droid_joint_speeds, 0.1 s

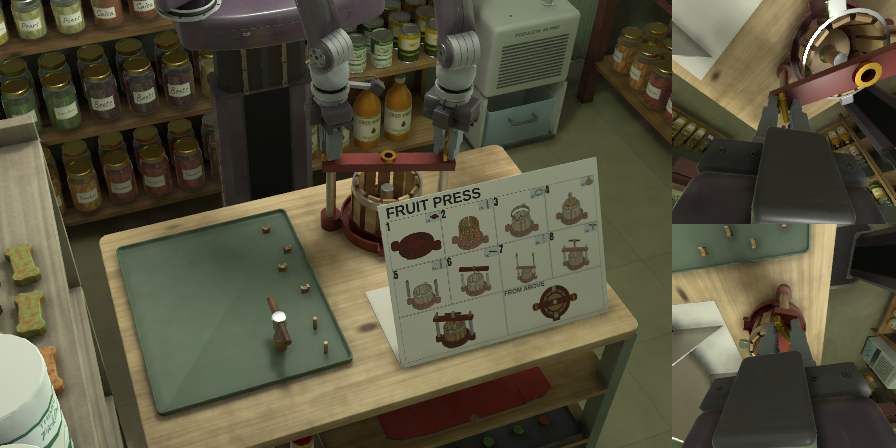R joints -30 28 35 94 0 23 116, 386 -2 1083, 0 1 -100, -100 -6 0, 21. L joints 3 33 32 89 1 26 -55, 458 210 1082, 0 -1 -100, -79 -62 0, 20. Torso joints 939. Base. Camera 1646 -446 2173, -68 24 -69, 34 94 1

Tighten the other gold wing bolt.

[0.00, 0.01, -0.01, -0.01, 0.00, 0.01, 0.00, 0.60, 0.00, 0.01, -0.01, -0.01, 0.00, 0.01, -0.01, 0.60, 0.000, 0.000, 0.000, 0.00]
